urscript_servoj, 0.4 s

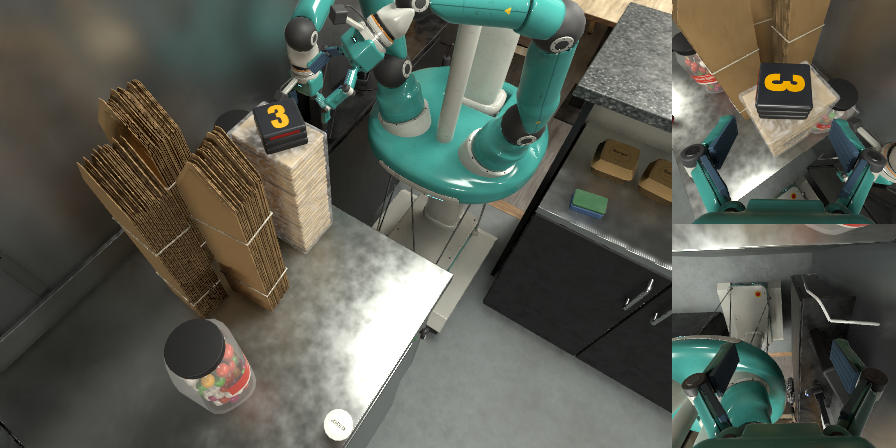R joints -1 -5 119 -22 68 9, 340 -279 192, 0 0 -100, 0 -100 0, 96. L joints -52 19 78 -31 47 -157, 478 -124 450, 66 -46 -59, -57 -82 0, 96. Torso joints 573. Camera 1017 329 1049, -42 -34 -84, -58 81 -3
servoj([-0.0162, -0.0909, 2.0795, -0.3774, 1.1865, 0.1653]) # right
rq_move(0) # right
servoj([-0.9086, 0.3301, 1.3689, -0.5433, 0.8263, -2.7381]) # left
rq_move(0) # left
set_torso([0.573])

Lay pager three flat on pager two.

servoj([-0.0174, -0.0918, 2.0805, -0.3787, 1.1860, 0.1669]) # right
servoj([-0.9198, 0.2934, 1.4082, -0.5481, 0.8356, -2.7258]) # left
